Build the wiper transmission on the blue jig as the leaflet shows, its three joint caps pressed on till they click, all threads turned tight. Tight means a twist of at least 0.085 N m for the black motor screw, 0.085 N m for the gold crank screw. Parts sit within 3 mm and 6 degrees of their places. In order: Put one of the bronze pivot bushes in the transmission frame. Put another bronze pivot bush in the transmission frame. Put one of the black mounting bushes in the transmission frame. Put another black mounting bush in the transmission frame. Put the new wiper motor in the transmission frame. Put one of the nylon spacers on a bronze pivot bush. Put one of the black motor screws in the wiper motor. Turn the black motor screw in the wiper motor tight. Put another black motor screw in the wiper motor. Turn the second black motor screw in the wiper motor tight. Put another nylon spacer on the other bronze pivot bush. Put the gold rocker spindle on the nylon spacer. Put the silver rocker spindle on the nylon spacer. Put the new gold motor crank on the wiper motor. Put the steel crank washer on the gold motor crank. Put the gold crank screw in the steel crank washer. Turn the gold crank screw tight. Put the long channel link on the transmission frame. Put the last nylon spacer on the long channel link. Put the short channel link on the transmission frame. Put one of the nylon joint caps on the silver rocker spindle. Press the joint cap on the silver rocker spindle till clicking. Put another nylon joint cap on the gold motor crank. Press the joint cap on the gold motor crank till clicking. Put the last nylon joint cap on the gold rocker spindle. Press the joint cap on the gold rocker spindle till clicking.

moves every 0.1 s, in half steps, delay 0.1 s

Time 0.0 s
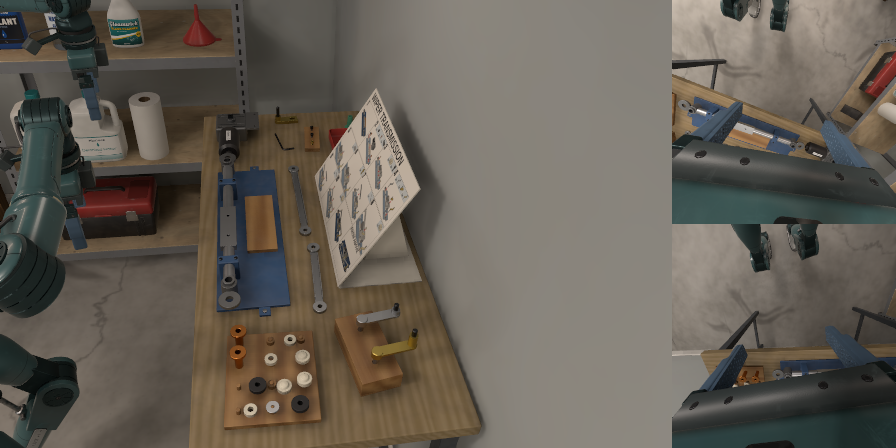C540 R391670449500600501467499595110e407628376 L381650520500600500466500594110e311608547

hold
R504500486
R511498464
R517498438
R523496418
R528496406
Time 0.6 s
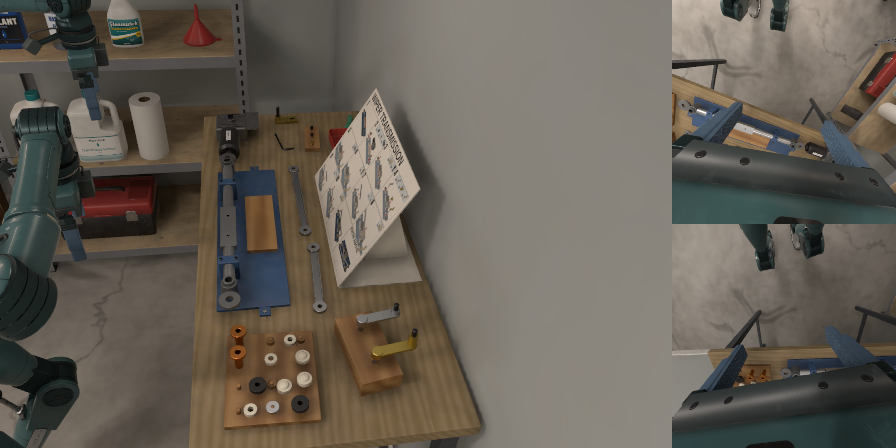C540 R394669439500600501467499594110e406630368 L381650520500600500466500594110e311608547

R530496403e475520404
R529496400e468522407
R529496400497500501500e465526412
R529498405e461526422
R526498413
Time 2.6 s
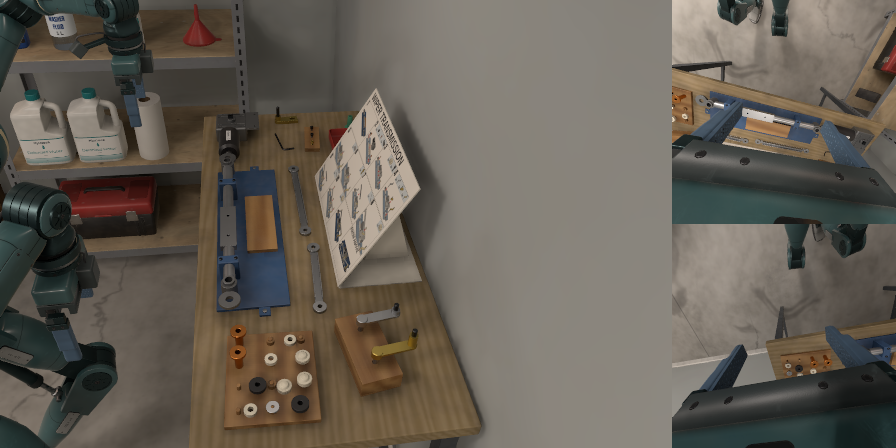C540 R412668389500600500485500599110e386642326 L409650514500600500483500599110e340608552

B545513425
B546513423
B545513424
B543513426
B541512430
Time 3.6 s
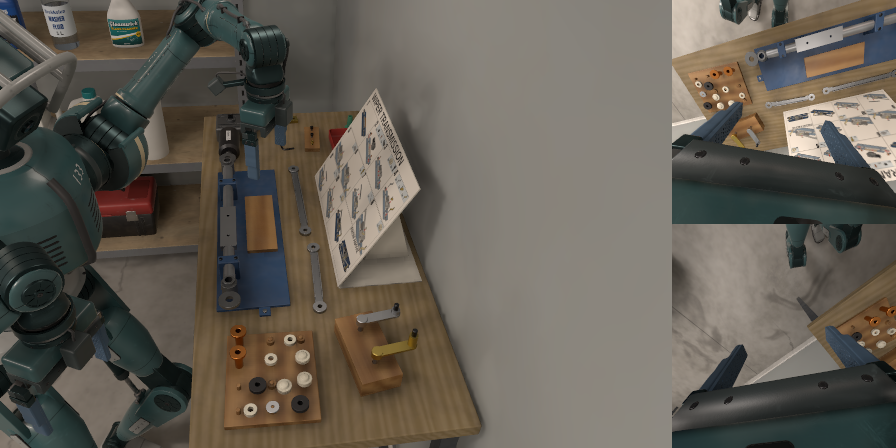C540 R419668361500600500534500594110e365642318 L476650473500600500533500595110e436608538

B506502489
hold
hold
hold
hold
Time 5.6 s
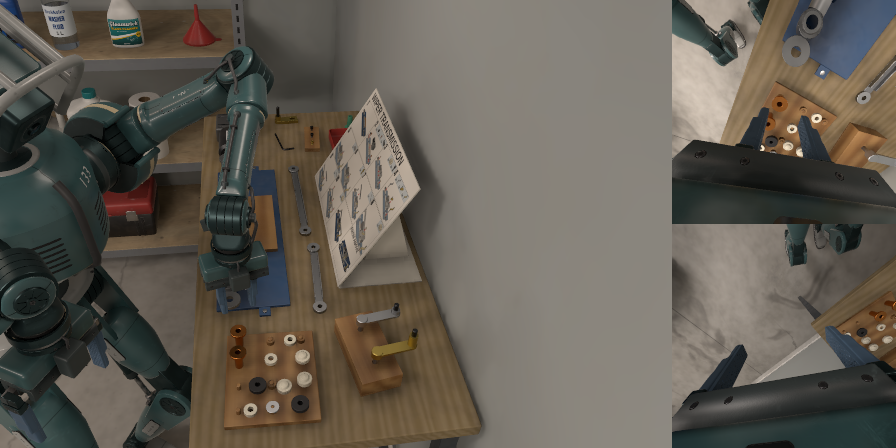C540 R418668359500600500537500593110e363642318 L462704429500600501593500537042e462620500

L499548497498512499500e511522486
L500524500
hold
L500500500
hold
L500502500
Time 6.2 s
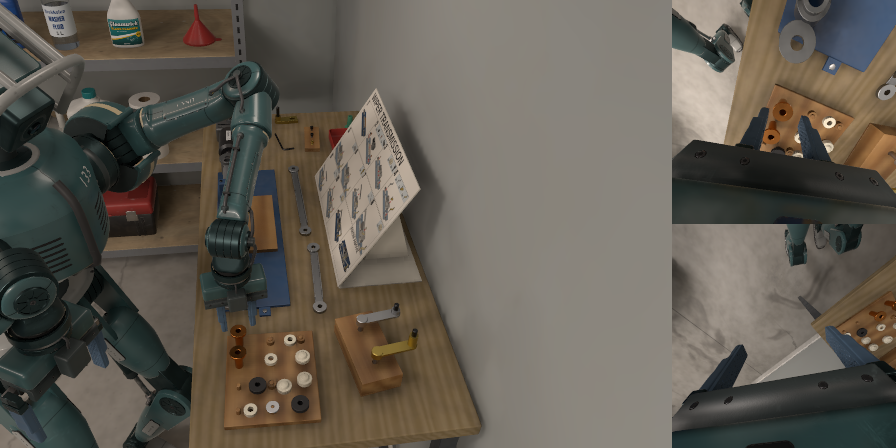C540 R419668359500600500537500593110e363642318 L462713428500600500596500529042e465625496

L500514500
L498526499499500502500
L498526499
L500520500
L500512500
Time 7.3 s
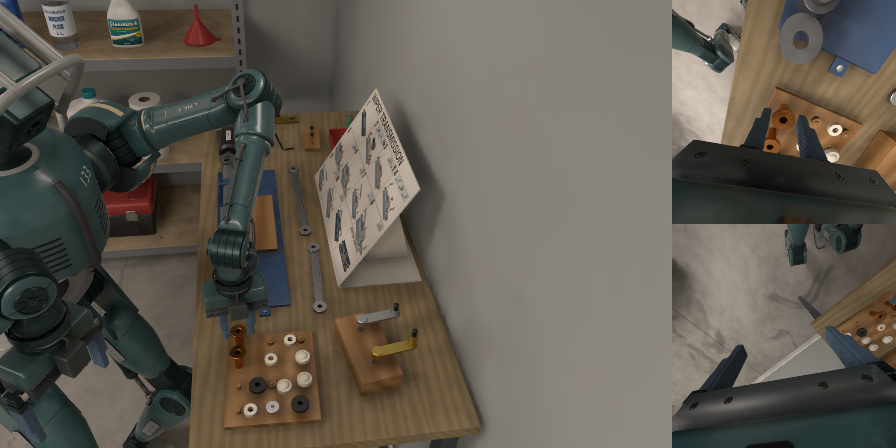C540 R419668359500600500537500593110e363642318 L462719428500600500596501529031e467628494

hold
hold
L500480500
L500458500
L498446503502502501500e487472513
L498444511502506501500
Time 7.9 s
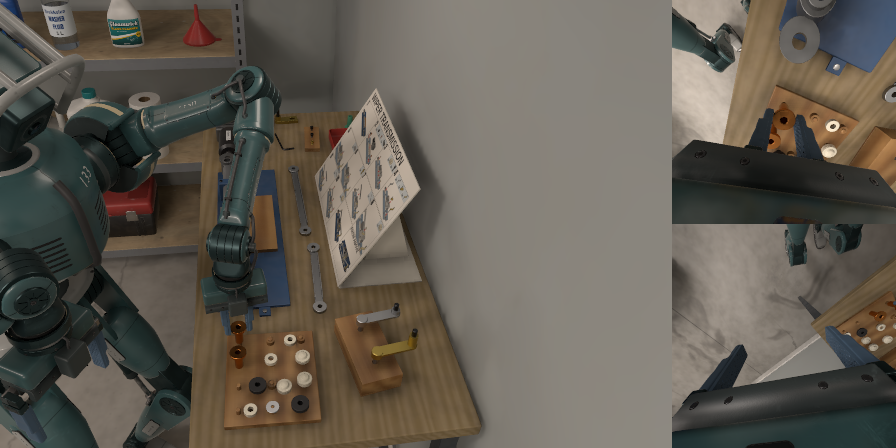C540 R419668359500600500537500593110e363642318 L462714428500600500596500529029e466626496

L498442537503514499500
L495444568504520500500
L492452592503522502500e481482592
L489464604503522502500e475490605
L489474609504522500500e472504610
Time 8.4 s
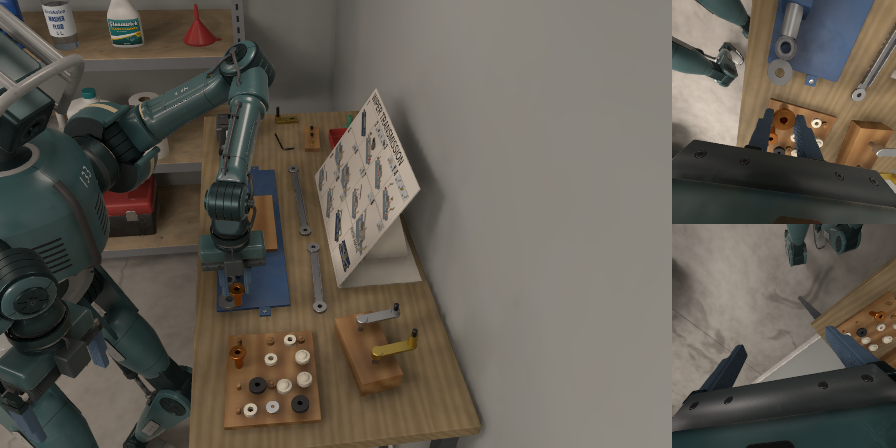C540 R419668360500600500537500593110e363642318 L461699441499600502599500516029e462620511

L490480611504522500500e465516613
L489484613504520500500e458526613
L487488612504520500500e451536613
L487490612504520500500e445552612
L486490614504520500500e437570609
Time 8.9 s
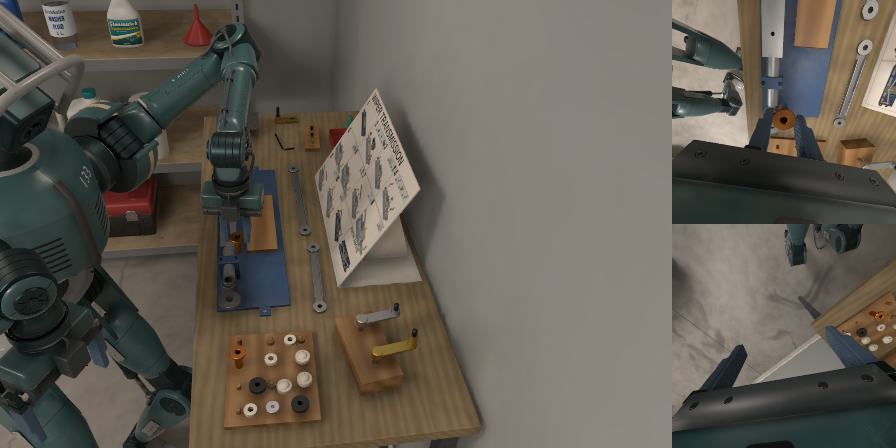C540 R419668360500600500537500593110e363642318 L458694471500600504600500496029e451625542

L484492613503520499500
L482494612504520500500
L482496612504520500500
L483496607504520500500
L484498582503516499500
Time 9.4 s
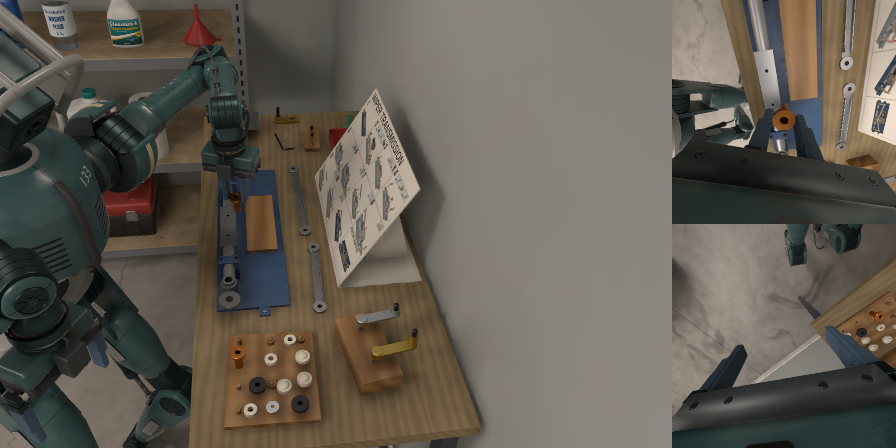C540 R419668359500600500537500593110e363642318 L453691501501600506597500478029e431651568

L490500555503510499500e452546517
L494500541504506500500e457512516
L492500540503506502500e457502513
L493498538500506500500e452504513
L491498549501508498500e433504517
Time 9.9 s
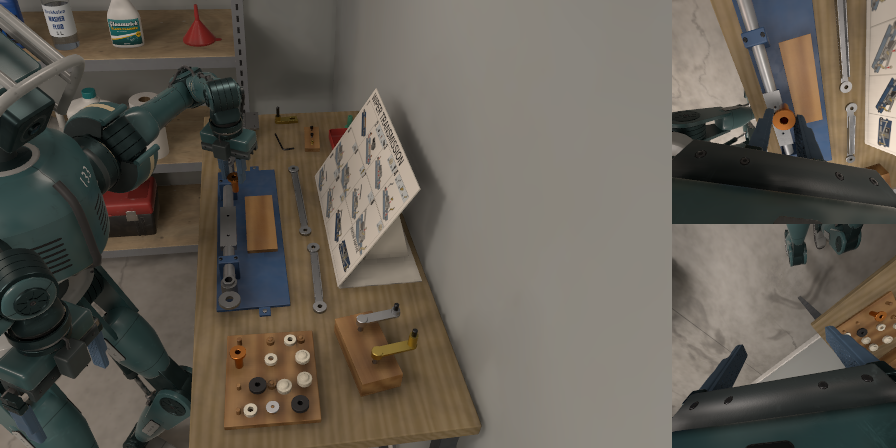C540 R419668359500600500537500593110e363642318 L450691517502600508595501468029e416665574

L485500578501514498500e400506513
L477502601503520499500e372508510
L473504608503522499500e361498501
L472508605503522499500e366480488
L472512605503522499500e373468477
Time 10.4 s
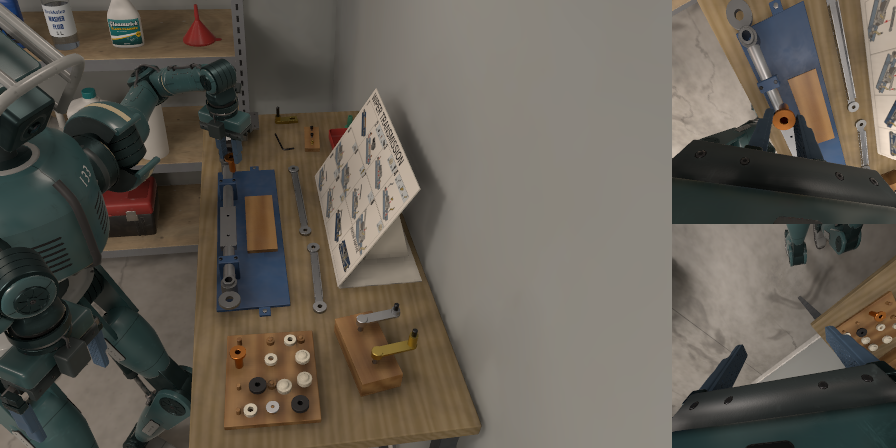C540 R418668360500600500537500593110e363642318 L445691539504600508589500455029e388666577

L473518604502524497500e388460468
L474528595502524497500e408466466
L480536574505520496500e434486473
L488540542504516498500e463504484
Re502500501 L497536517501510498500e482512491
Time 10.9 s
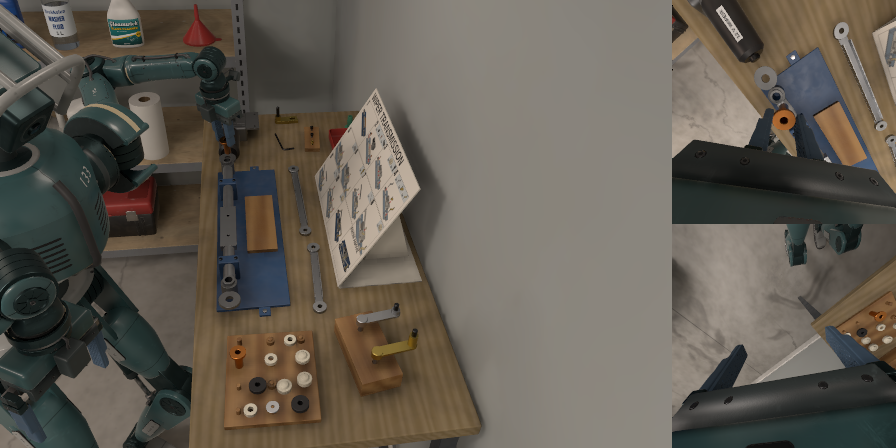C540 R418668359500600500537500593110e363642318 L437697566507599510578501438029e360658569

L500520504
hold
hold
L498504499
L497510501
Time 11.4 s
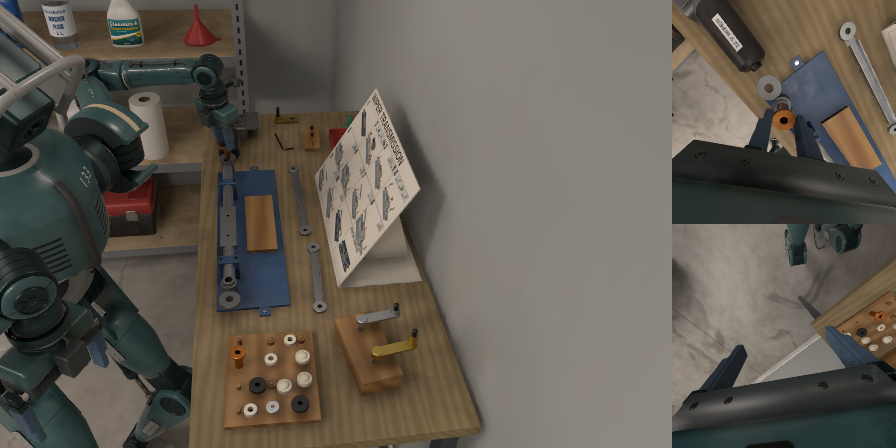C540 R419668359500600500537500593110e363642318 L437702568508599511575501434029e358660568

L496512502
L499510502
L499506497
L497502493
L494502494
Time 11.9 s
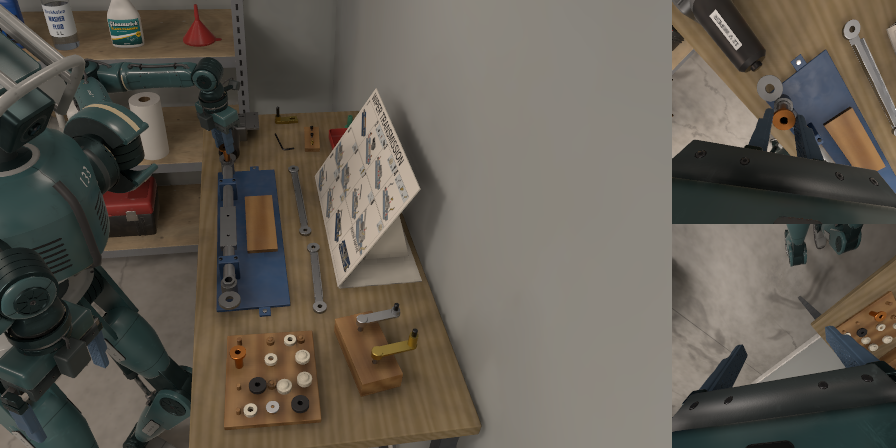C540 R418668359500600500537500593110e363642318 L436705568508599511575501434029e357660567

L494502494499500502500
L498502499493500507500
L503502502488500511500
L507504507485500512500
L507502507486500510500
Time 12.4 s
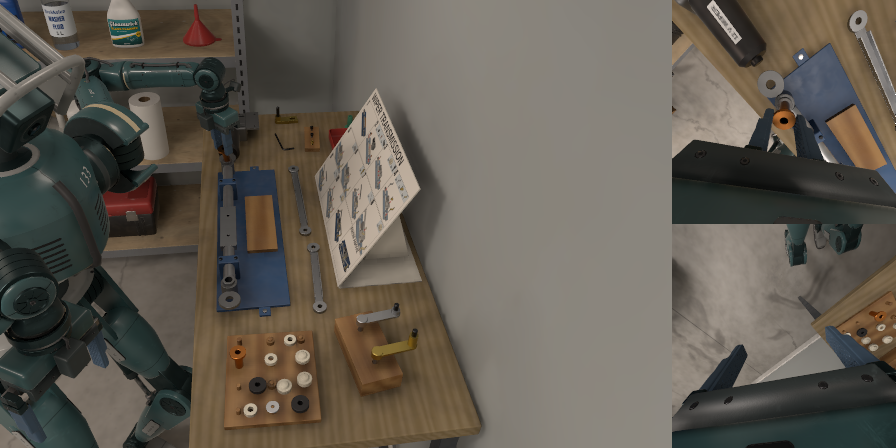C540 R418668359500600500537500593110e363642318 L435705568504600506575501434029e359659568

L506502506
L503502502
L502500501500500500500
hold
hold
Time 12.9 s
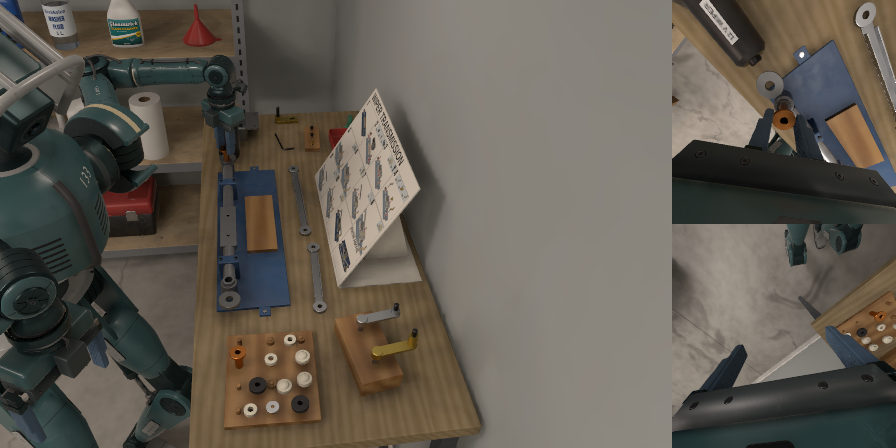C540 R418668359500600500537500593110e363642318 L436706568498600500575501434029e362658570

L500510500
Re498500499 L500522500e497512498
L500528500
L500528500
L500528500
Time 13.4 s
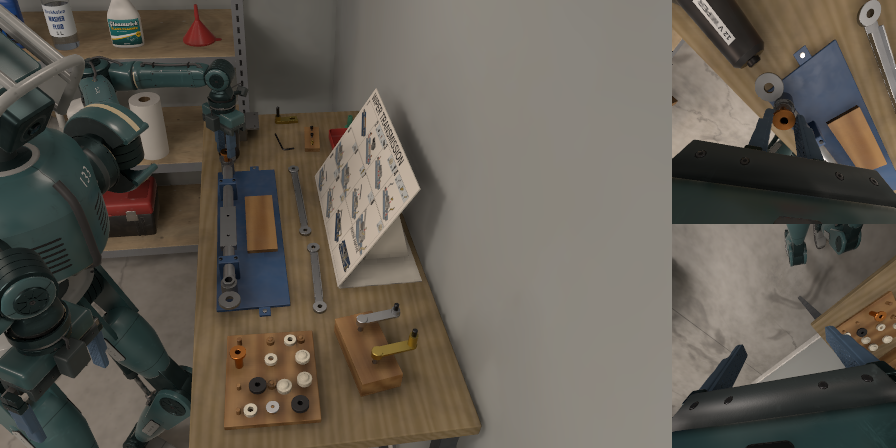C540 R418668359500600500537500593110e363642318 L436709569499600500575501434029e362660570

L500524500500500500510
L500514500
hold
hold
hold
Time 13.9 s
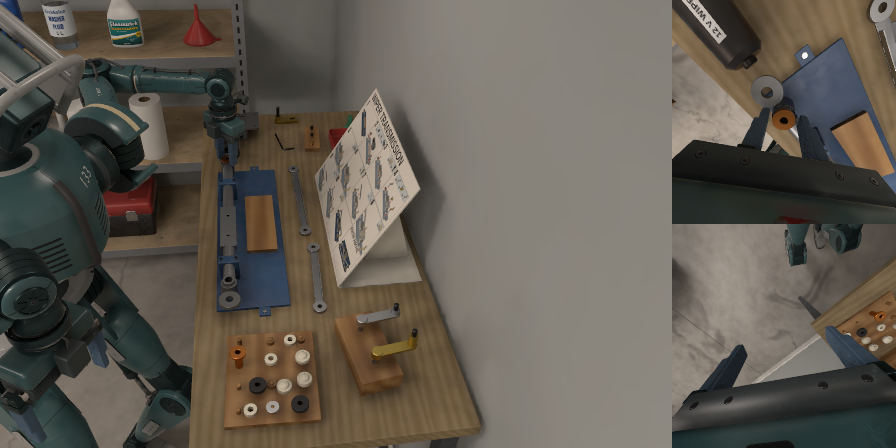C540 R418668359500600500537500593110e363642318 L436714569499600500575501434039e362660570

hold
L501480498
L503460492500502500503
L508456472500506500500
L517462450500510500500e528496512
L525470426502512501500e542500519
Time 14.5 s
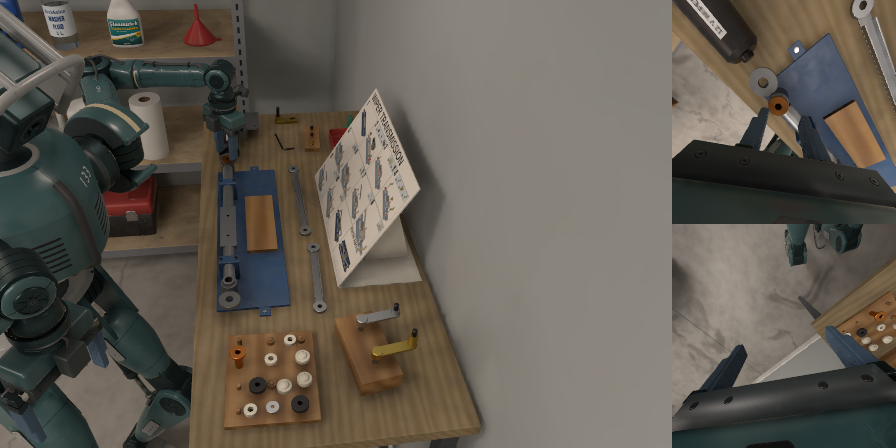C540 R418668359500600500537500593110e363642318 L438706564499600500573501432042e363659570

L528478409500512500500e557500521
L526484401500512500500e569498522
L526488398500510500500
L526492398500510500500
L526496398500510500500
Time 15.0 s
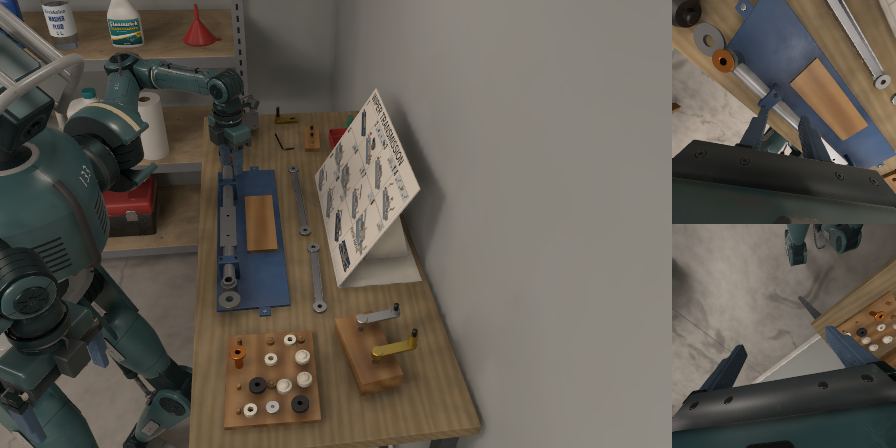C540 R418668359500600500537500593110e363642318 L446701539499600501566501425042e380658576

L524496397498510499500
L524496397498510499500
L521498398499510502500
L519500397500508500500
L519500397500508500500
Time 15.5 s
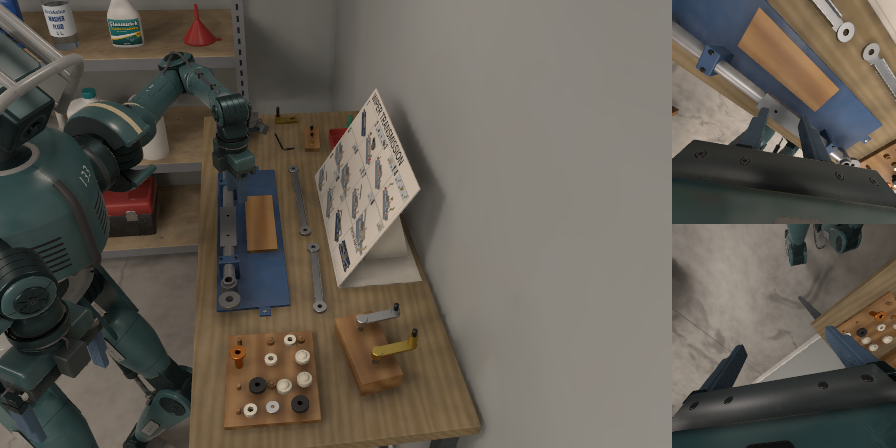C540 R419668360500600500537500593110e363642318 L452701510499600501558501419042e412656576

L519500397498510499500
L518500396498510499500
L516502395498508499500e614504415
Re497498501 L516502395500508500500e602500408
L514502394500510500500e591500403
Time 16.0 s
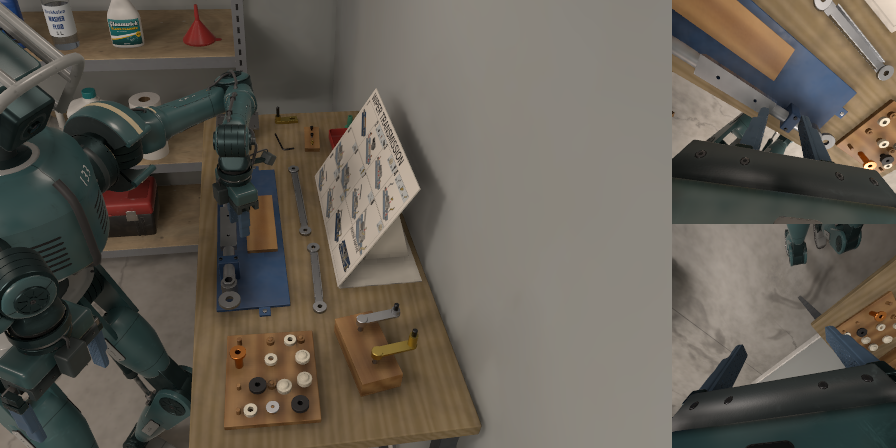C540 R419668360500600500537500593110e363642318 L457701482499600500552501414042e447659558

L513502395498510499500e576502397
L512504394498510499500e564500396
L512506394498510499500
L512506394498510499500
L510506393498510499500
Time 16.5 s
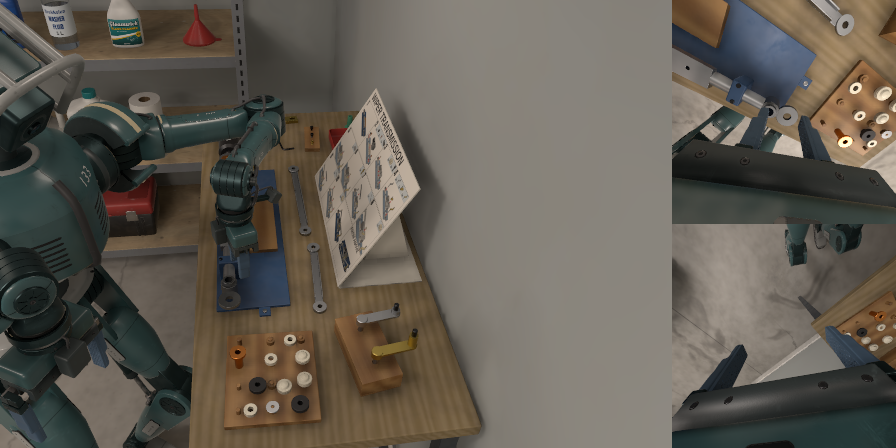C540 R419668359500600500537500593110e363641318 L460702453499600500544501410042e467659529

L507508394498510499500
L507512394498510499500
L508516397497512501500
L507522405499512502500
L505528420500510500500e496506427
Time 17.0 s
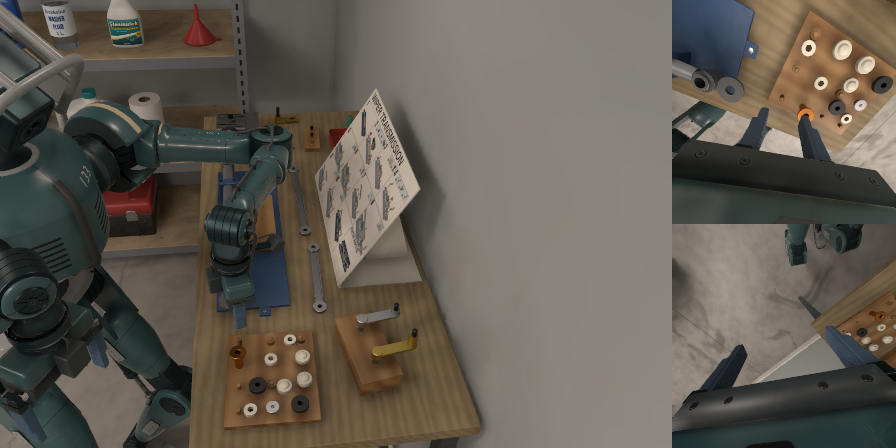C540 R419668359500600500537500593110e363641318 L462706424499600500534500406042e473660500

L503532450498508499500e496506457
L503532476497506498500
L503522492
hold
hold
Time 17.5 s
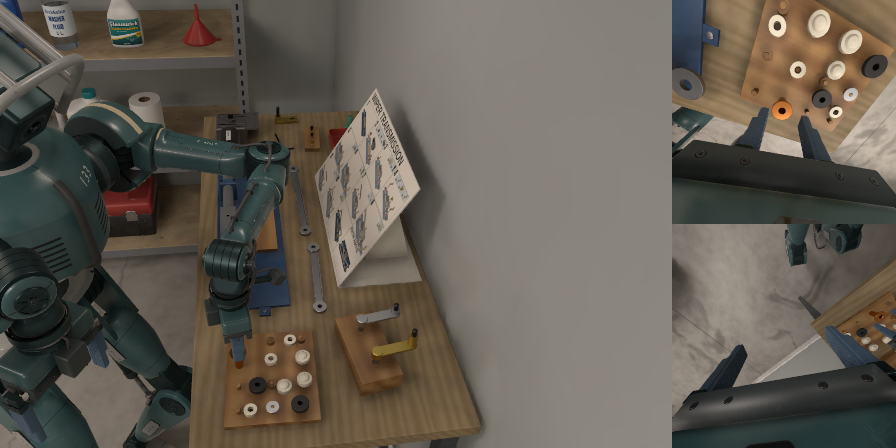C540 R419668360500600500537500593110e363641318 L463713414499600499529500404042e472662489

hold
L500516504502500501500
L499530506
L500532504
L499524502
hold
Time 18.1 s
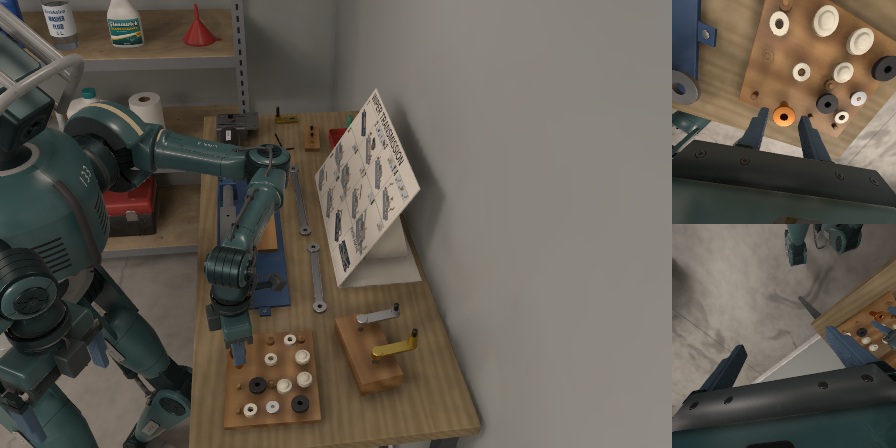C540 R419668359500600500537500593110e363641318 L463718415499600500529501404042e472665490

L500504500
hold
L500500500500500500460
L500500500500500500460
L500500500500500500460
L500500500500500500467
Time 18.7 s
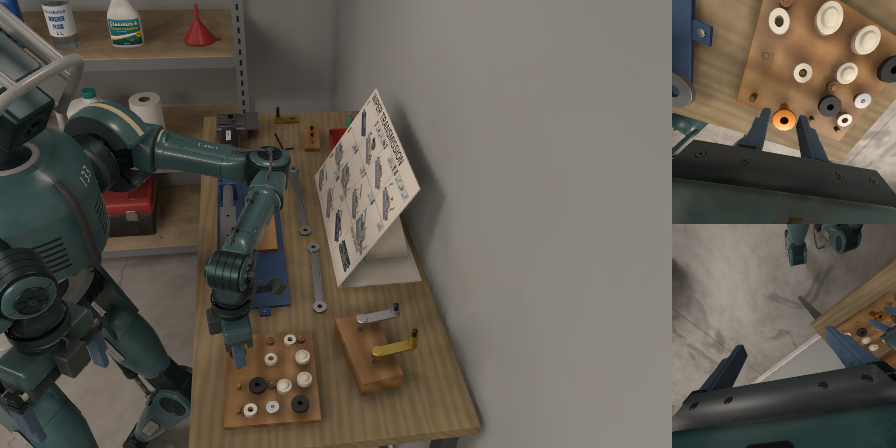C540 R419668359500600500537500593110e363641318 L463719415499600500529500404033e472666490

hold
hold
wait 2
L500480500
L500462500
L500450500500502500500
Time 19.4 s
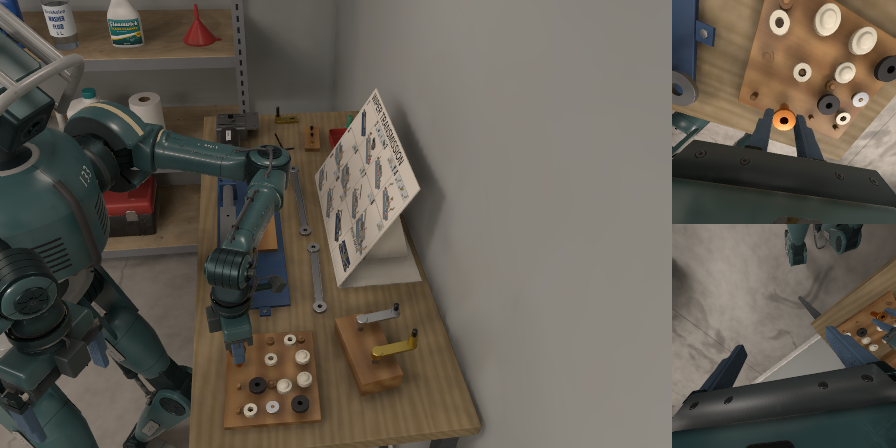C540 R419668359500600500537500593110e363641318 L463716415499600500529500404029e472665490

L499450506501506498500
L495450523500516496500
L490454546500526496500
L486464569500532496500
L480476584501534494500
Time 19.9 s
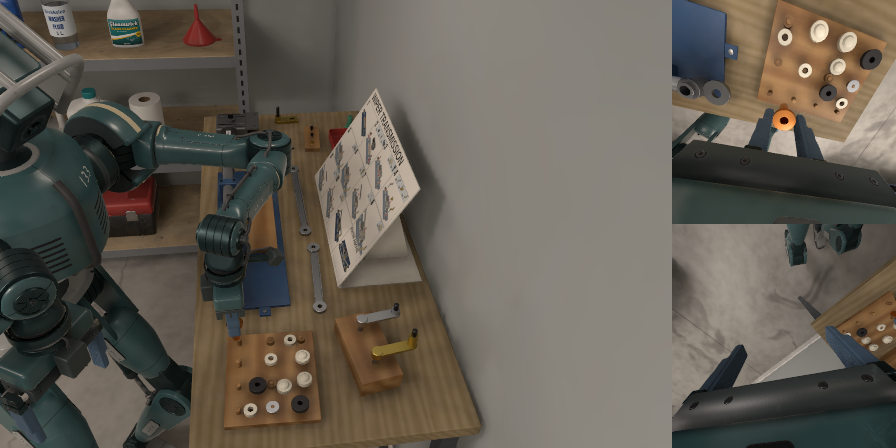C540 R419668359500600500537500593110e363641318 L461704422502600500515500401029e473659494

L479482591501534494500e497486588
L480484593500534496500
L478488592500536496500
L479492591500536496500
L481500580500532496500
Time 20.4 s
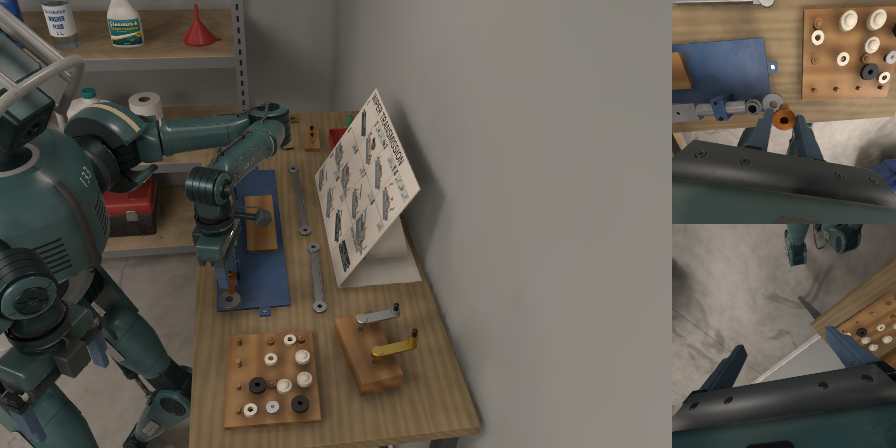C540 R419668360500600500537500593110e363642318 L456699447508600498482499402029e471656517

L484508563499526494500
L490518539500518496500
L497524517499510497500
L501518503
L502506501500502500500
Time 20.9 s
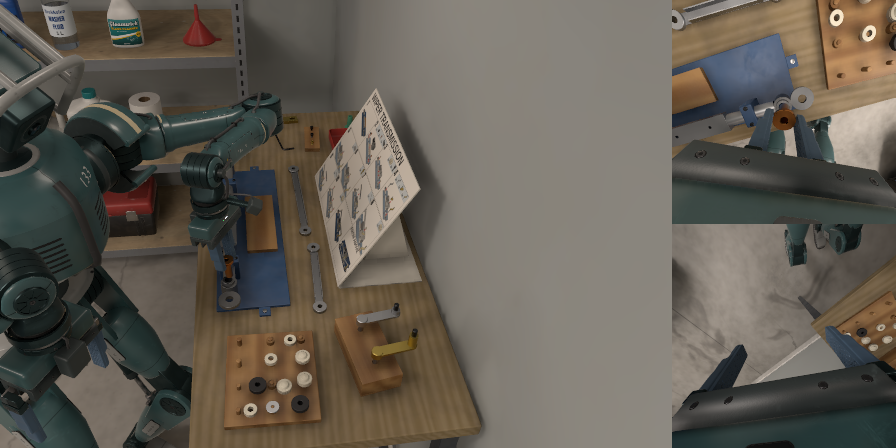C540 R419668359500600500537500593110e363641318 L453703459511599495465499406029e466659533

L500500500
hold
hold
L500506500
L497512501498500499500
L497514501
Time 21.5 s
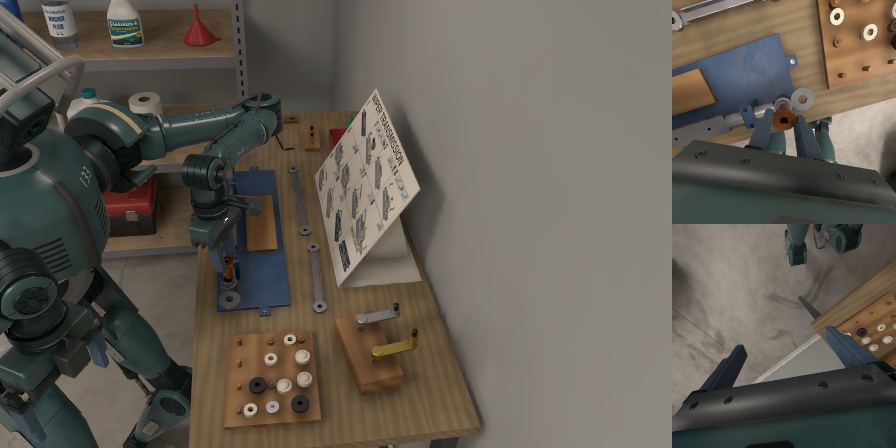C540 R418668359500600500537500593110e363641318 L453703459511599495464500407029e466660533

L500510500
L497506501
L494504501
L492502502
L492502502
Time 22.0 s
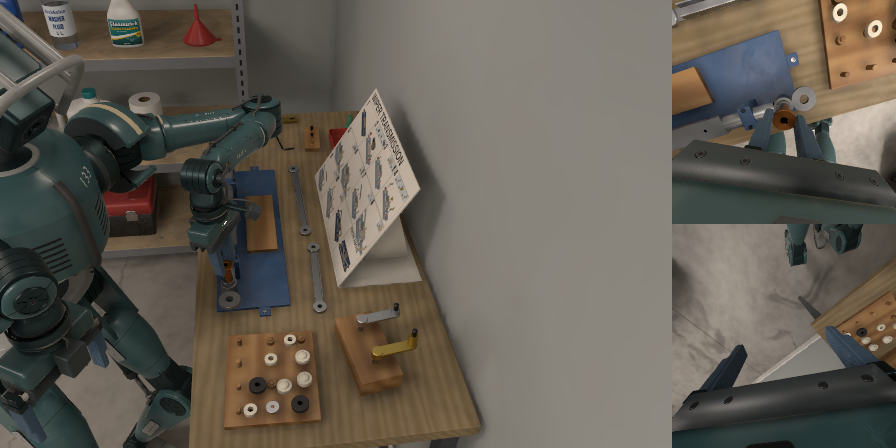C540 R419668360500600500537500593110e363641318 L452706459512599495464499407029e465661534

L498504499502500508500
L504504498505500515500
L508504495506500518500
L509502494505500515500
L508500495504500509500
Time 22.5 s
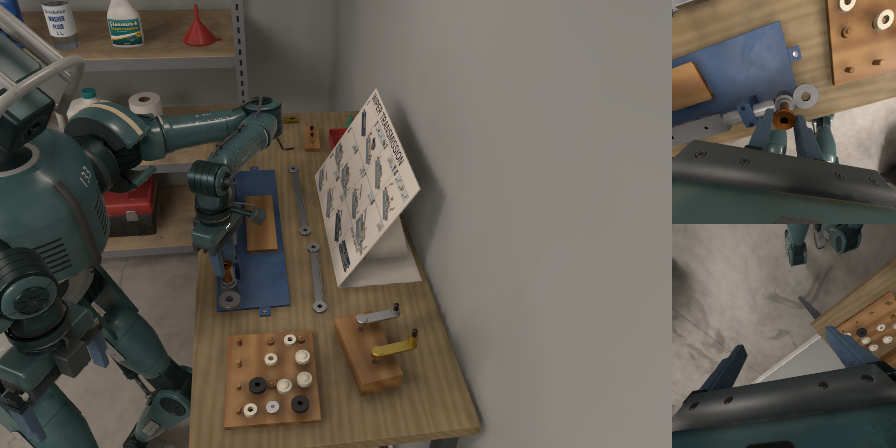C540 R419668360500600500537500593110e363641318 L452706459505600497464499407029e466662533

hold
L501500498
L500500500498500499500
hold
L501502498
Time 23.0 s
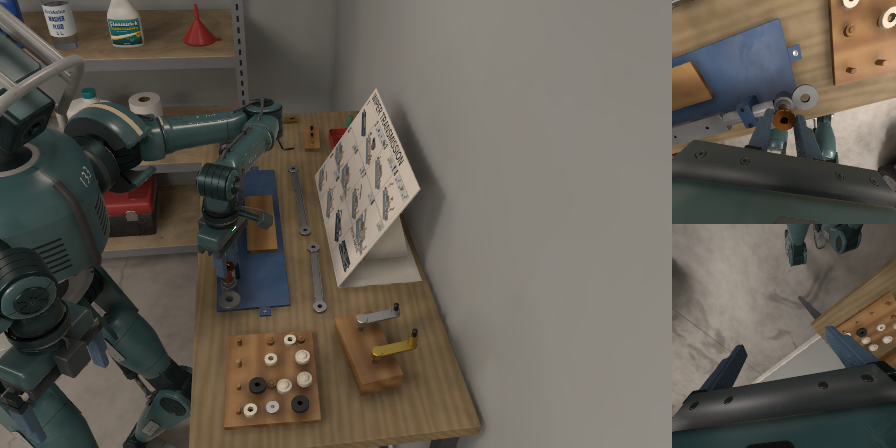C540 R418668360500600500537500593110e363641318 L453707459499600500464499407029e466662532

L501510498
L500520500
L500526500
L500530500e498504503
L501528498e498506499
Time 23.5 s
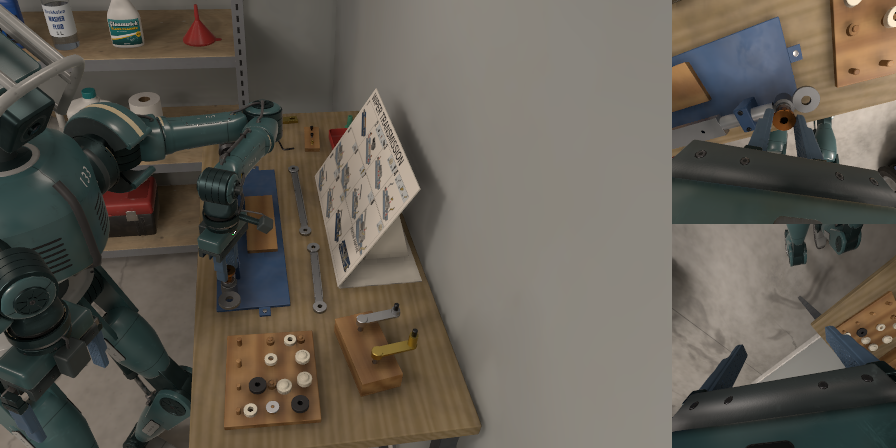C540 R418668360500600500537500593110e363641318 L453710459499600499464499407030e466664533

L501524498500500500510
L501514498
hold
L500500500
hold
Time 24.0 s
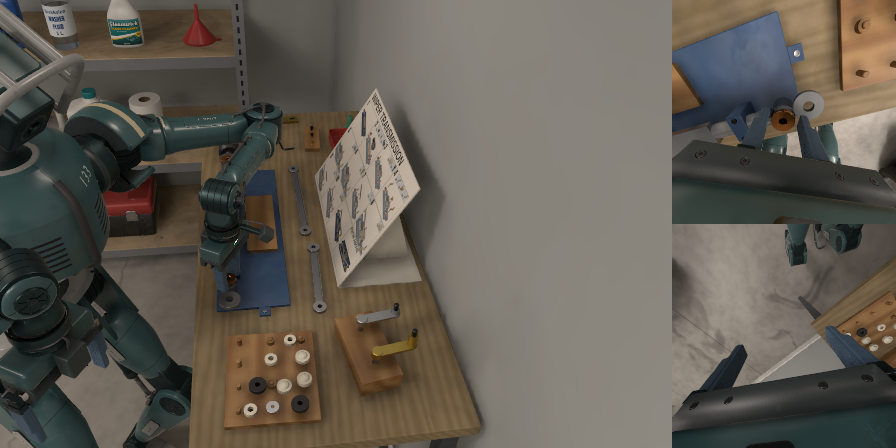C540 R419668359500600500537500593110e363641318 L453715458499600499464499407039e465665533

hold
L500478500
L502458497500498500503
L508458479500490500500
L515470457500482500500
L523484432500476500500
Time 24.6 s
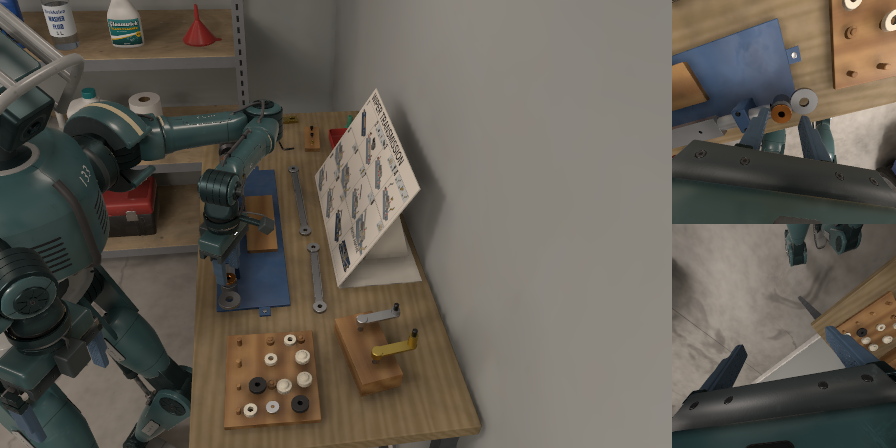C540 R418668360500600500537500593110e363641318 L454709457499600499467499405042e467662531

L531494413500470500500
L534502403501468498500
L535506402501468498500
L536508400500468500500e509494402
L536510400500470500500
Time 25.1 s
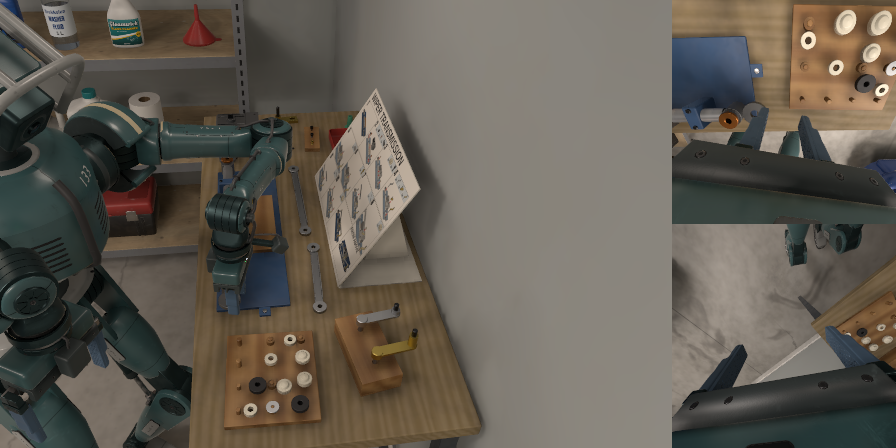C540 R419668359500600500537500593110e363641318 L462707434499600500494500400042e473662508

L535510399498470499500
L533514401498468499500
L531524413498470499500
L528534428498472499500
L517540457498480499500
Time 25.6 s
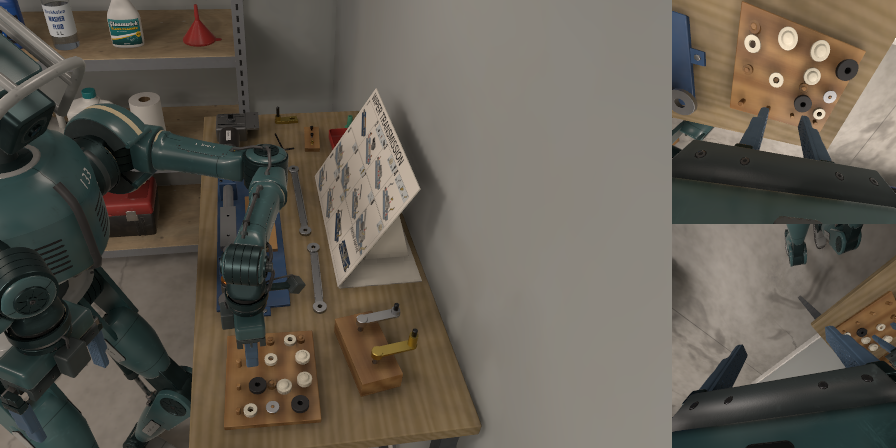C540 R419668359500600500537500593110e363642318 L471711408499600500522500403042e471662483

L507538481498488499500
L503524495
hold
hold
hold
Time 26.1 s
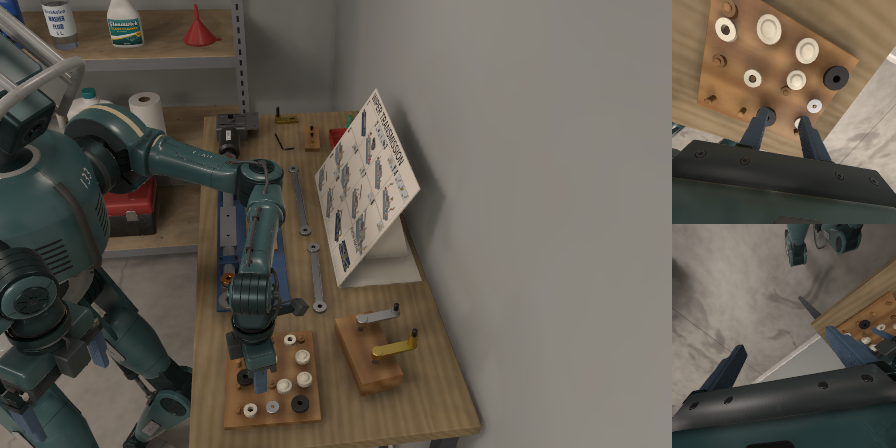C540 R419668360500600500537500593110e363642318 L473718402499600499533500405042e469665477

hold
L517498492500492500500
L537496483502482501500
L555490475502474501500
L566488470501468498500e484478454
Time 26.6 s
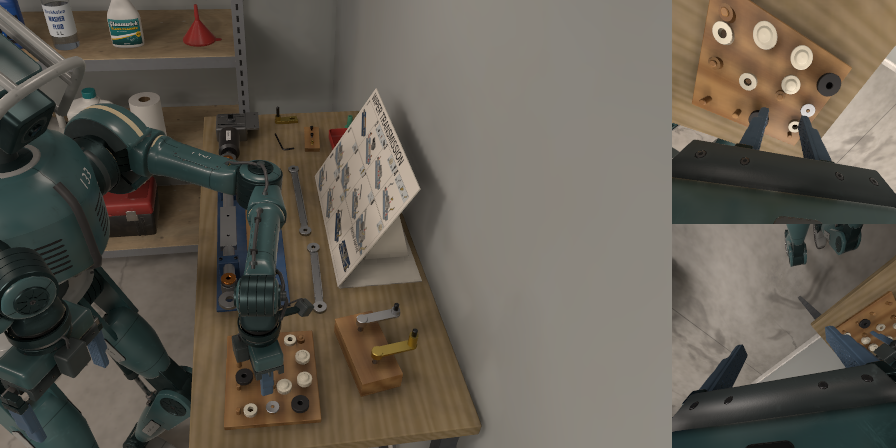C540 R418668360500600500537500593110e363642318 L477718400499600500539500408042e469665475

L566488470499468497500
L557494472498472499500
L538510481500480500500
L518520490501488498500
L507516497
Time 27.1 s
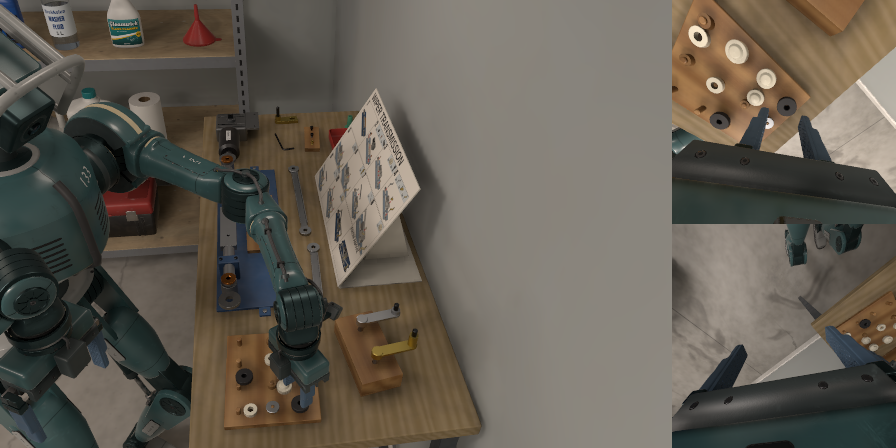C540 R419668359500600500537500593110e363641318 L492717394499600500561501421042e464662462

L502506501498498499500
hold
hold
L498516499
L497530501
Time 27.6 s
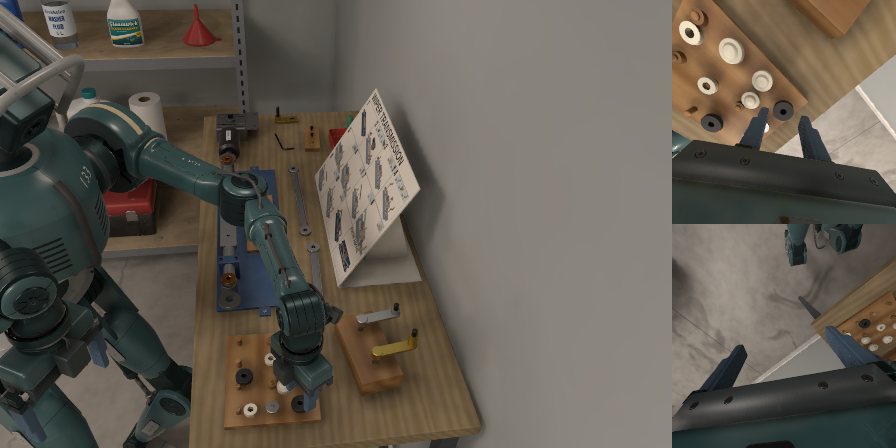C540 R419668360500600500537500593110e363641318 L493719393499600500563500422042e463663462

L499530502
L502522501
L500514500
hold
hold
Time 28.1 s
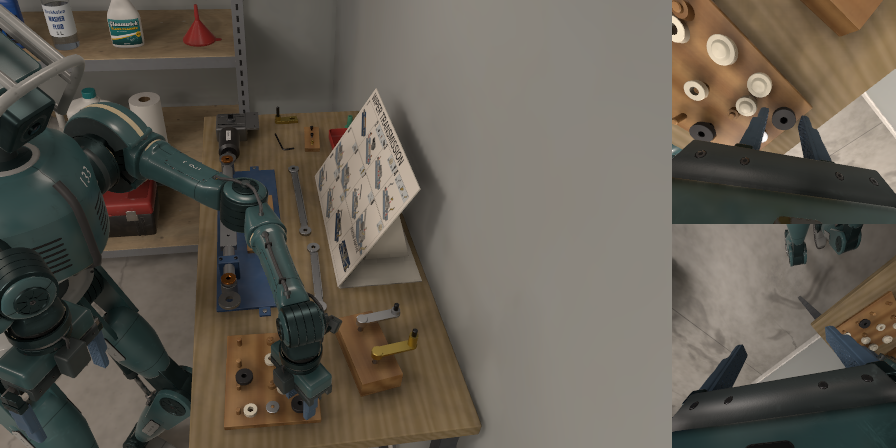C540 R419668359500600500537500593110e363641318 L493725394499600500563500422042e463667462

L500500500500500500460
L500500500500500500460
L500500500500500500463
hold
hold
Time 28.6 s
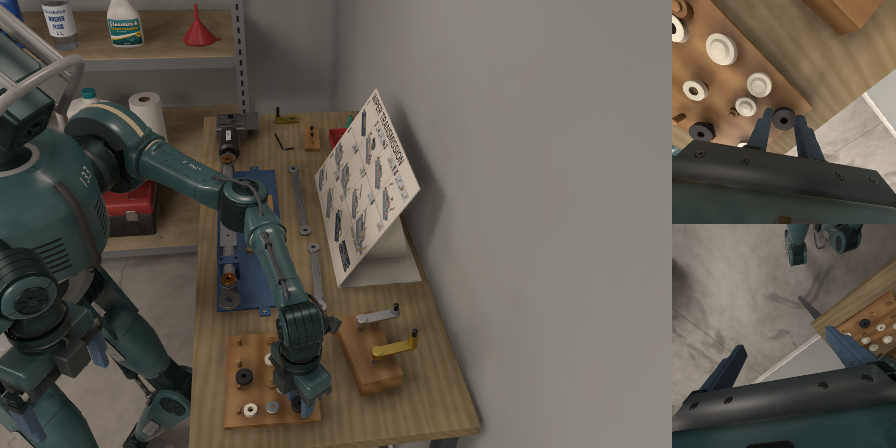C540 R419668359500600500537500593110e363641318 L493725393500600500563500422031e463667462

hold
L498478503501498498500
L494456510501494498500
L479450534502488497500
L461458558504482498500
L449468579504480498500e535486592
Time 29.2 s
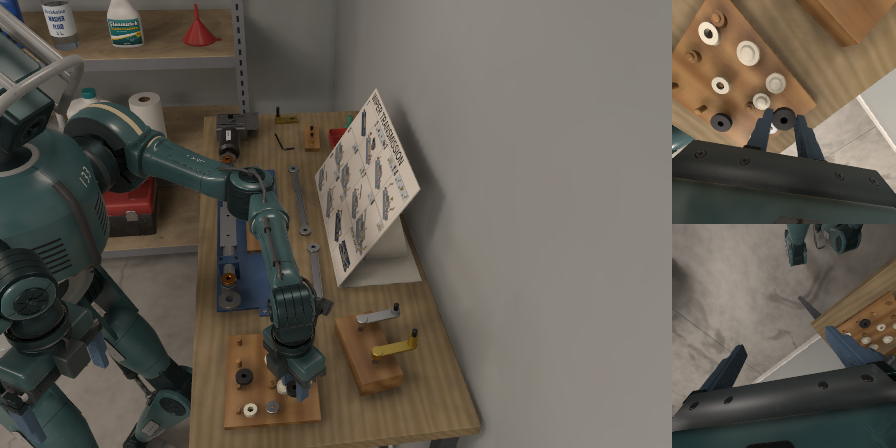C540 R418668359500600500537500593110e363641318 L489717398502600501568500427031e466664467

L441478588504478498500e529490598
L437484593506478499500e520498593
L437486593504478500500e513498588
L436488595504478500500
L436490595504476500500
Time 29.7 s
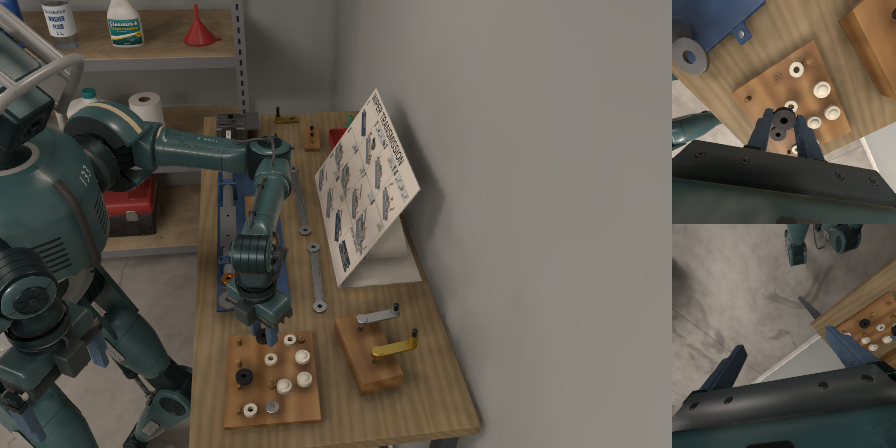C540 R418668360500600500537500593110e363641318 L473711422504600504581499442031e473661492

L437490593504476500500
L439492591506478499500
L444498583506480499500
L452508569504482500500e492488551
L470522545504486500500e494482529
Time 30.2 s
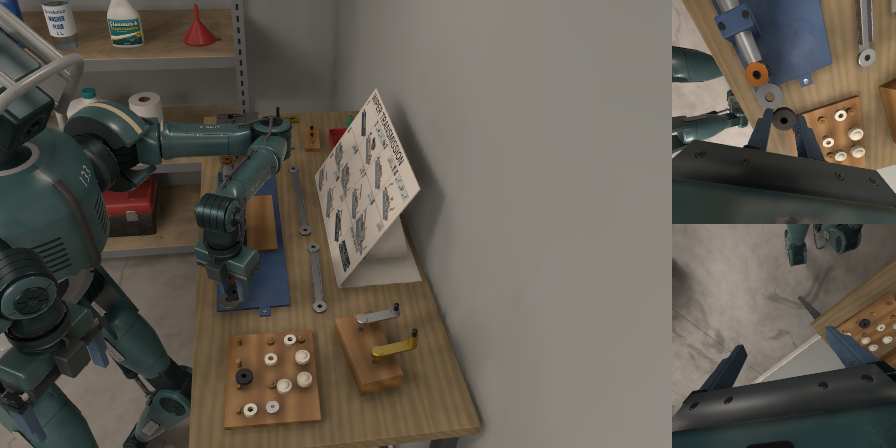C540 R418668360500600500537500593110e363641318 L457709445504600508591499459031e472662512

L486528522504492500500e498492515
L496520507
hold
hold
hold
L500506500
